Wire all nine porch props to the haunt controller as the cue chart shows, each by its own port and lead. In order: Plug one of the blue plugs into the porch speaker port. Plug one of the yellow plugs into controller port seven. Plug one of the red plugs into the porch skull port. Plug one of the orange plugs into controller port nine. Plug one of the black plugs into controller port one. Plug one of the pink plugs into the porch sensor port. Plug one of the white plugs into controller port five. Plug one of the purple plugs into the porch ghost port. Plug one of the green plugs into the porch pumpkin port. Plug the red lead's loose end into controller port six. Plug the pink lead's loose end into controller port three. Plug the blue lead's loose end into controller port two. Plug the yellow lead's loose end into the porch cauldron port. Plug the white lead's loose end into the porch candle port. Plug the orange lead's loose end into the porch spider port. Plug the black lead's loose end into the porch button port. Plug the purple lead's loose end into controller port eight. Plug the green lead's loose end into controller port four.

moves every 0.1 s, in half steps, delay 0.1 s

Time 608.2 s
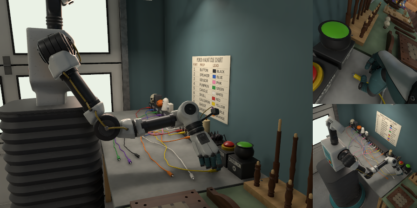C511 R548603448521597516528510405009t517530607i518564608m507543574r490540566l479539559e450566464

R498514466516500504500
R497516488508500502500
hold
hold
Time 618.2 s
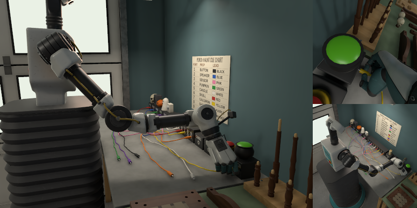C511 R560606446518594527531521407001t517535605i519557608m507545562r490543556l478542551e462558461

R502496503t502507497i501492495
Rt502509496i502491495
Rt502510496i502490495
Rt502510495i502490494
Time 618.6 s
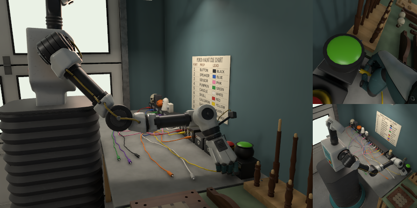C511 R560606446518594527531521407000t517535605i519556607m507545562r490543556l478542551e462557461

Rt503517490i503484489m500500501
Rt505523485i505479484
R502494503500502500500
R506492506500506500500t505524484i506477483
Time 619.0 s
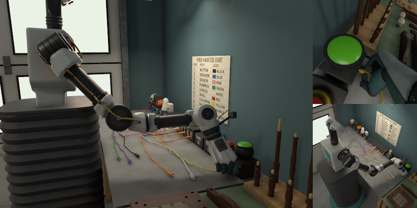C511 R561606446518594527531521407000t517536605i519556607m507545563r490543556l478542551e462557461

R509492507500508500500
R510490508501508497500m500500499
R510490508501508497500
R512490509501508497500
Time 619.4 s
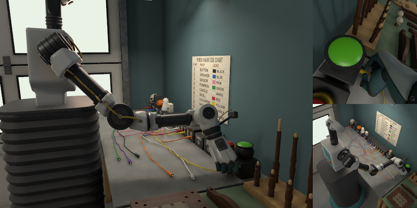C511 R561606447519595526527521406000t516536605i519556608m507545563r490543556l478542551e464556462

R512490509500506500500
R511488507
R507488508
R508490509
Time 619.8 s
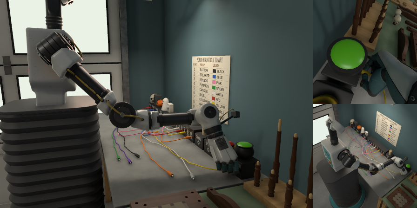C511 R562606447520595526523521405000t516536605i519556608m507545562r490543556l478542551e465555464

hold
R510494508
R510494505
R512492504
R512490504
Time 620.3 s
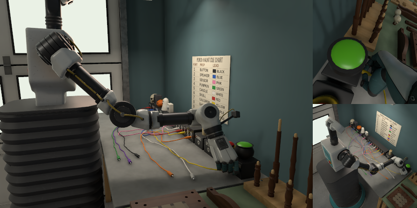C511 R562606447520595525523521405000t516536605i519556608m507545562r490543556l478542551e466554464

R513490506
R512490509
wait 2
R509492507501496497500t504518489i504483488
R504494502500494500500t501505497i501494497
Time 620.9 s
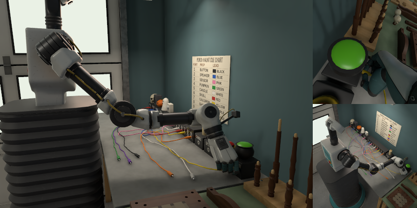C511 R562606447520595525523521405000t515536605i519556608m507545562r490543556l478542551e466554464

R501494502500494500500t500499500i500501500
R498496501t500496501i500503500
R496498500500496500500t500495501i499505500m500500501
R492498498t501493500i499507499m500499505r500500503l500500503
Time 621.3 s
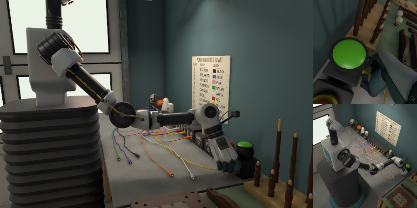C511 R563606447520595526526521406002t515535606i518558608m507545562r490543556l478542551e465555463

R486486497t502497500m500499506r500498506l501498505
R482472497i500502500m500500506r500499504l501497504
R476468496m500500506r500498505l501498504
R468470493m500500505l500499504
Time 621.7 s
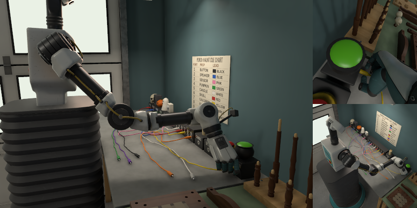C511 R561604447519595526527521406010t517529606i518565608m507544569r490542561l479540556e463557462

R455472487r500499503l500500502
R444476485m500500502r500500502l500500502
R448480487
R459484490r500500501
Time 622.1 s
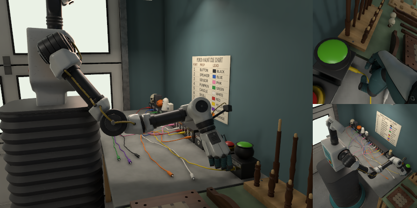C511 R554600445519595526526521406010t517529606i518564608m507544573r490540565l478539559e456561457

R476488496
hold
hold
hold
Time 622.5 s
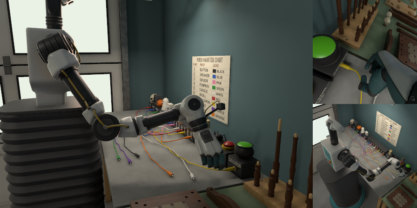C511 R548597443519595526527521406010t517529606i518564608m507544574r490540566l478539560e452564453

R492496491499510503500t500496500i499504499
R487496478498522504500
R483496468496532505500
R482496466496536505500i500501500
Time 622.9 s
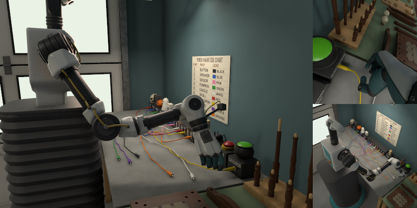C511 R547597441519595525520521404014t517526606i517567607m507544574r490540566l478539560e453563453

R482496466496538505500
R482494466496538505500
R483496471498532504500
R487496478499524503500
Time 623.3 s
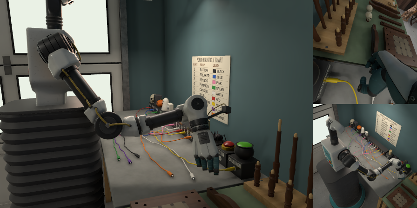C511 R544597434521596517496519402016t517525606i517568607m507544574r490540566l478539560e455562453

R490496487498514501500
hold
hold
hold
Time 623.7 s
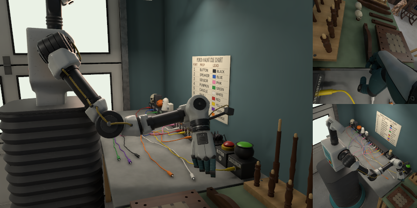C511 R542597430522597514484518403016t517525606i517568607m507544574r490540566l478539560e456561452

B500501500
B500509500
B500524501
R497494507500500500500 B500540502
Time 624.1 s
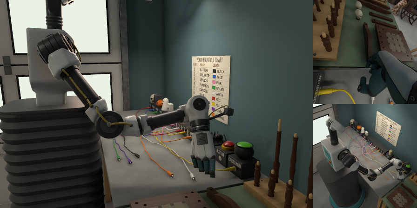C511 R542598431522597514484518403016t517525606i517568607m507544574r490540566l478539560e455561453

B501550502
B501553502
B501550502
B500539502
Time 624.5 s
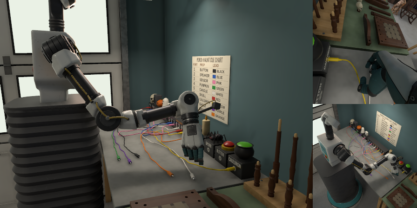C511 R536597455522597514485517403016t517525606i517568607m507544574r490540566l478539560e451561472

B500522501
hold
hold
hold
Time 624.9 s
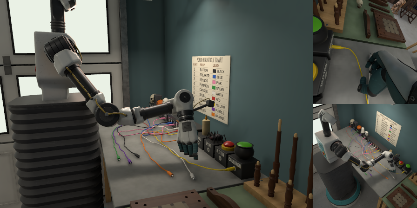C511 R534597463522597514485517403016t517525606i517568607m507544574r490540566l478539560e448561482

hold
hold
hold
hold
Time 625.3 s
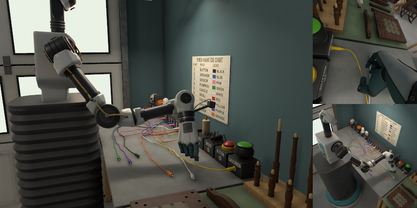C511 R535597461522597514485518403016t517525606i517568607m507544574r490540566l478539560e448561482

hold
hold
hold
hold
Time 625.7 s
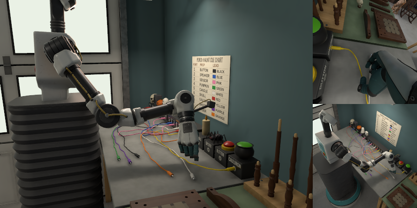C511 R534598461522597514485518403016t517525606i517568607m507544574r490540566l478539560e448561482

R493498492496512500500
R489502481491524501500
R485504474489534502500
R485506472489538502500
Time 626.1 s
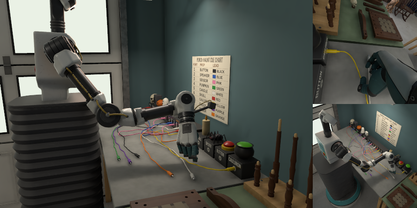C511 R533598459523597509475514404016t517525606i517568607m507544574r490540566l478539560e448560483

R483506468488542503500
R483506468488542503500
R484506470488540503500
R484506470487540501500
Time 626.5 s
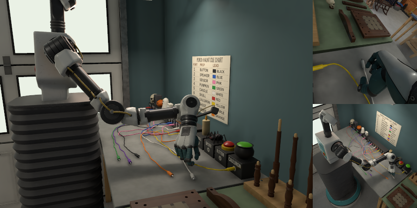C511 R531600452521598495450507414016t517525606i517568607m507544574r490540566l478539560e452558484

R486504473489534502500
R488502479491528501500
R493498488494516501500
hold
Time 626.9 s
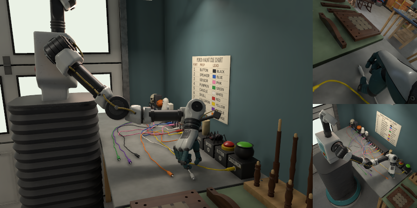C511 R529602447518597484432501426016t517525606i517568607m507544574r490540566l478539560e457554485

hold
hold
R495508491t500498500i500502500
R494520483
R493526481
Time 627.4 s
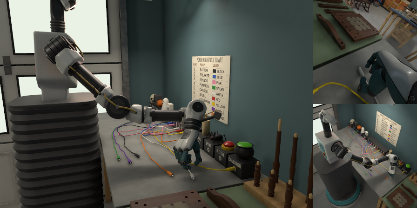C511 R529602446518597483432500427016t517525606i517569607m507544574r490540566l478539560e458553486

R496524489
R496520498
R496520500
R498516501
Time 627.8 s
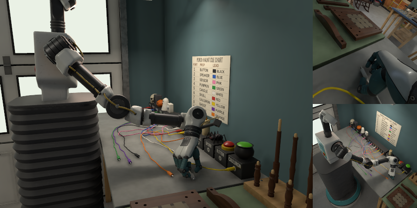C511 R528608443517597483431500427019t517524606i517570607m507544574r490540566l478539560e458552485

R498512501
hold
R497502502
Rt500499501
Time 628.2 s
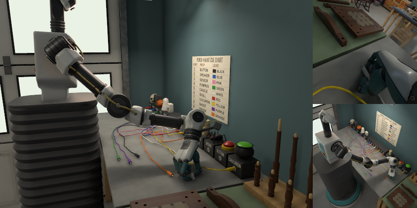C511 R528611443518597483432500427018t517524605i517570607m507544574r490540566l478539560e459552486

hold
Rt500499502i499500501
Rt500504501i500496501
hold
Ri501495500
Ri501495500
Rt500503500i500495500
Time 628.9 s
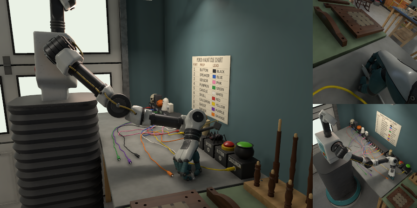C511 R528610443518597483432500427014t517526606i517566608m507544574r490540566l478539560e459552486

Rt500498500i500495500
Ri501495500
Rt500497501
Ri501496501
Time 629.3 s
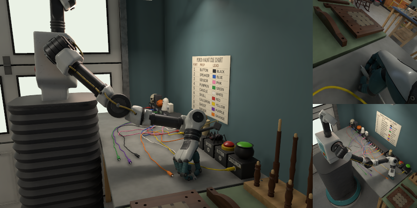C511 R528611443518597483431500427011t517526605i518560607m507544574r490540566l478539560e459552486

Ri500496501
Ri500496500
Ri500495500
Ri500499500
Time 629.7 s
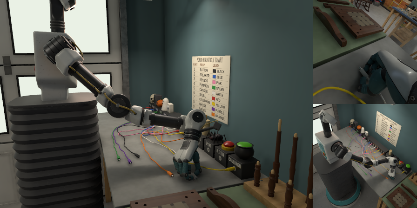C511 R528610443518597483431500427009t517525606i519555608m507544574r490540566l478539560e459552486

Rt501509498i502492495m500500498r500500499l501500498
Rt502519493i504485489m500500497r500500497l501500497
Rt502525489i504481484m500500497
Rm500500497r500500497l501500497
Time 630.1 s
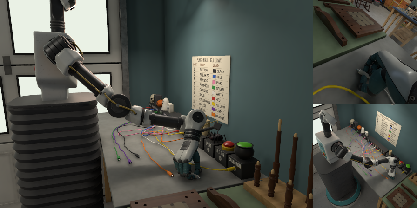C511 R528611443518597483432500427004t518529605i520551606m507544573r490540565l479539559e459552486

Rt503522488i505478483m500500497r500500497
Rm500500497l501501498
Rm500500497r500500497l500500498
hold
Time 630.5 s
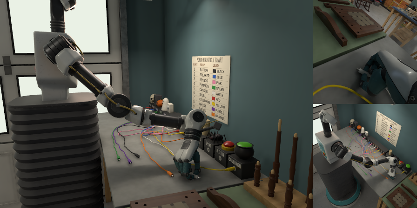C511 R528610443518597483432500427000t517534606i519553608m507544569r490540561l479539555e459552486

Rt502517491i504481486m500500498l500500499
Rt500506497i501492496m500500501r500500501
Rt500499500i500501500l501500501
Rt500496500i500502500
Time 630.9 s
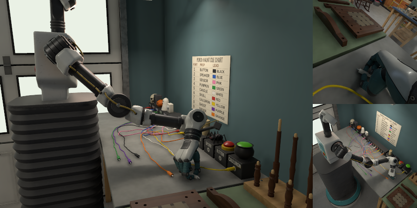C511 R528610443518597483432500427000t517534606i519554608m507544566r490540559l479539554e459552486

Rt500495500i500503499
hold
hold
Rt500498501i499502501
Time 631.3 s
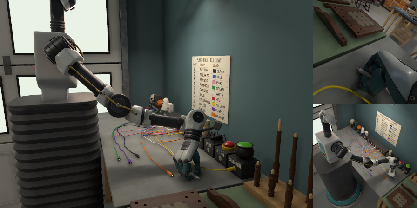C511 R528611443518597483431500427005t517530605i519556607m507544568r490540560l479539554e459552486

Rt500498501i500502501
Ri500503502
Rt500498501
hold
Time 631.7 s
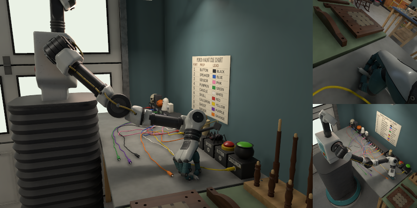C511 R528611443518597483432500427006t517530605i519557607m507544568r490540560l479539555e459552486

Rt500498501
Rt500498501i499503502
hold
hold
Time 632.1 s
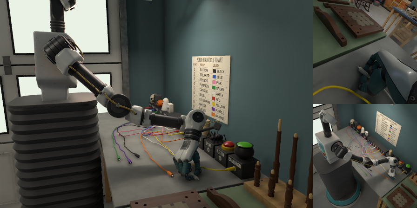C511 R528611443518597483431500427007t518529605i519557607m507544568r490540560l479539555e459552486

Rt500503501i500496501m499499507r500500506l500500505
hold
Rt500504500i500495500
Rt500502499i500498498m500501501l500500501
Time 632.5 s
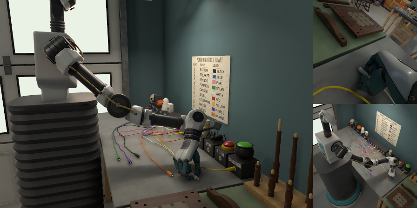C511 R528610443518597483432500427005t518530606i519556608m506543572r491540564l479539557e459552486

Rt500505497i501494496m500501498r499501498l500500498
Rt501509496i502490494m500500497r500500497
Rt501509496m500500497r500500497l501500497
Rt501509496i503488494m500500497r500500497
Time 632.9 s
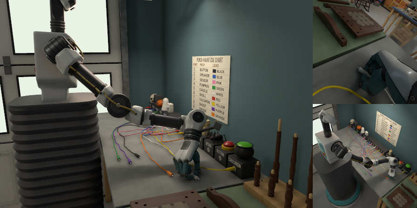C511 R528611443518597483431500427001t518534605i519555607m506543572r490540564l479539558e459552486

Ri502488494m500500497r500500497l501501498
Rm500500497r500500497l500500498
hold
Rm500500497r500500497l500500498
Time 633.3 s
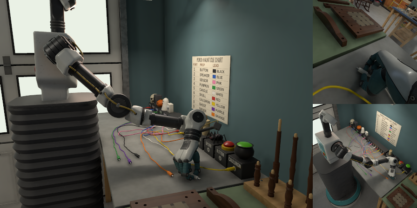C511 R528611443518597483431500427000t518534606i520555608m506543568r490540561l479540555e459552486

R497500502
R497492502m500500497r500501498l500501498
R496482500
R496472500
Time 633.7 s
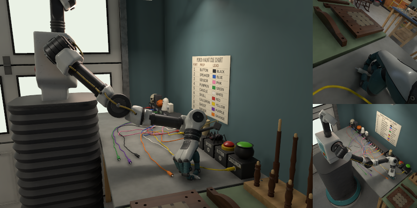C511 R528610443518597483431500427000t518534606i521555608m506544565r491540558l479540553e459552486

R498464501t501505497i499491495m500501498r499501499l500501499
R497458502t502502499i499494497
R498452501m500501499l500501499
R497454499t501503498r500501499
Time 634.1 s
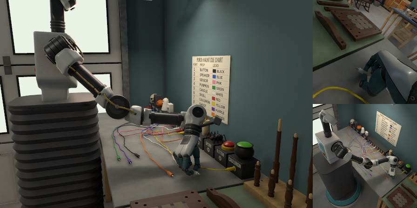C511 R528605443518597483432500427001t518534606i519555608m506544563r490541557l478541551e458553484

R498462501
R497478502
hold
hold
